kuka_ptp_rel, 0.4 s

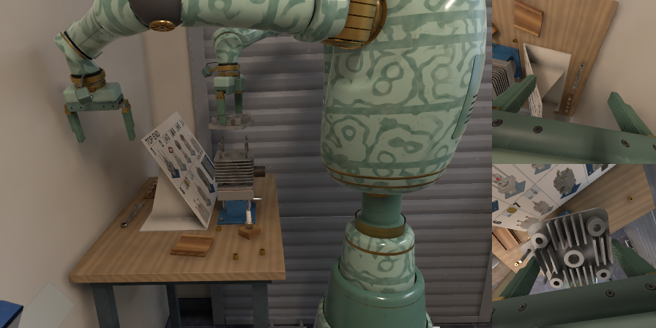R joints 101 6 -108 84 -105 88 -139, 445 18 280, 0 0 -100, 16 -99 0, 105. L joints 105 55 -116 72 136 -79 -27, 545 389 298, 13 -23 -96, 87 50 0, 110. Torso joints 449. Base. Camera -186 928 485, 52 -80 -31, -85 -53 -4

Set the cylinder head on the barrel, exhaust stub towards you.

R: PTP_REL {A1 -1.26, A2 -10.64, A3 0.12, A4 -7.19, A5 1.40, A6 -0.68, A7 -13.28}
R: GRIP(94.4)
L: PTP_REL {A1 0.08, A2 -0.06, A3 -0.03, A4 0.15, A5 -0.09, A6 0.01, A7 0.22}
